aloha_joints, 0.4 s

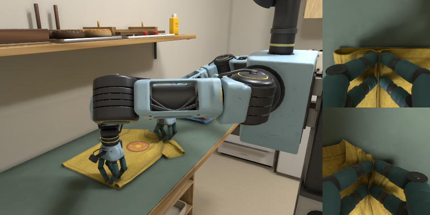R joints 85 31 -107 86 -93 70 55, 502 -132 816, 0 0 -100, -100 -1 0, 0, tips 18 -11 130, 19 4 130, -19 -2 128, -19 -17 129. L joints 95 43 -121 91 -86 63 47, 496 229 817, 0 0 -100, 100 1 0, 0, tips 19 12 131, 19 -4 131, -19 -6 132, -19 11 132. Torso joints 682. Base. Camera -42 747 1315, 52 -80 -32, -84 -54 -1
[1.659, 0.753, -2.104, 1.591, -1.506, 1.096, 0.815, 0.00, 0.019, 0.012, 0.131, 0.019, -0.004, 0.131, -0.019, -0.006, 0.132, -0.019, 0.011, 0.132, 1.489, 0.537, -1.873, 1.493, -1.617, 1.222, 0.960, 0.00, 0.018, -0.011, 0.130, 0.019, 0.004, 0.130, -0.019, -0.002, 0.128, -0.019, -0.017, 0.129, 0.682, 0.000, 0.000, 0.000]

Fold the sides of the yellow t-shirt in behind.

[1.667, 0.759, -2.103, 1.600, -1.506, 1.103, 0.818, 0.00, 0.019, -0.015, 0.115, 0.019, 0.033, 0.100, -0.019, 0.034, 0.099, -0.019, -0.030, 0.101, 1.497, 0.544, -1.869, 1.504, -1.614, 1.229, 0.961, 0.00, 0.019, 0.013, 0.115, 0.019, -0.034, 0.101, -0.019, -0.032, 0.102, -0.019, 0.017, 0.109, 0.682, 0.000, 0.000, 0.000]
